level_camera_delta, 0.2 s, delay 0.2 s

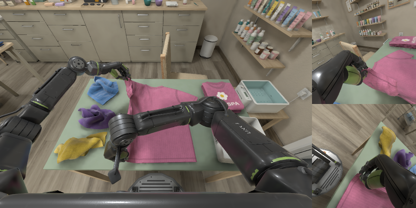R -119 503 122, 33 94 -1, -94 33 0, 0, tips 17 46 121, 23 59 126, 4 59 125, -12 52 122, -27 54 109. L -154 415 492, 53 85 -1, -54 33 -77, 0, tips 15 -48 120, 21 -60 125, 4 -56 124, -12 -53 122, -28 -55 110. Base. Head 0 52. Camera 581, 0 79 61, 100 0 0

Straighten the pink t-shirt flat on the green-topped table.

R486505499500498498500t502522488i497480491m501490496r500500500l500500500 L468511499501501495500t503479489i499518493m500507497r500500500l500500500 B500500500
